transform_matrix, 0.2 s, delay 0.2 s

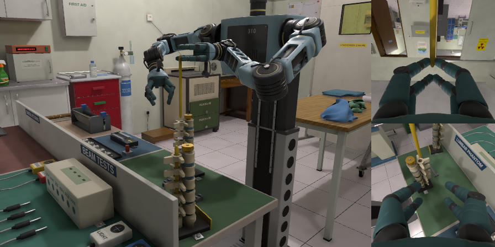R 412 -158 270, 29 65 -70, 91 -42 -1, 44, tips 18 -30 131, 19 30 131, -19 30 131, -19 -30 131. L 424 -15 448, 100 1 0, -1 100 -1, 4, tips 19 9 131, 19 -12 132, -19 -5 130, -19 6 130. Base. Camera 1064 781 484, -61 -74 -26, -77 64 0
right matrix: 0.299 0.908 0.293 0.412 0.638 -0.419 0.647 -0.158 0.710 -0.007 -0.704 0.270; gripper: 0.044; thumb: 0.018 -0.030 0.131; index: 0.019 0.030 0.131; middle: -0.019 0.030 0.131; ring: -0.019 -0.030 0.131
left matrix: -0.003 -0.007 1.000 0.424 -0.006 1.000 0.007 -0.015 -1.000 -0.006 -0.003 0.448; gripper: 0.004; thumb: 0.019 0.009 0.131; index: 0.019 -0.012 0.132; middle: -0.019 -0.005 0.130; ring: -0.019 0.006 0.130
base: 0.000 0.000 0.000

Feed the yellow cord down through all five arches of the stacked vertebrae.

right matrix: 0.300 0.908 0.293 0.411 0.637 -0.419 0.647 -0.158 0.710 -0.007 -0.704 0.270; index: 0.019 0.031 0.131
left matrix: -0.004 -0.003 1.000 0.421 -0.006 1.000 0.003 -0.015 -1.000 -0.006 -0.004 0.435; gripper: 0.000; thumb: 0.019 -0.003 0.125; index: 0.019 0.007 0.123; middle: -0.019 0.007 0.123; ring: -0.019 -0.007 0.123
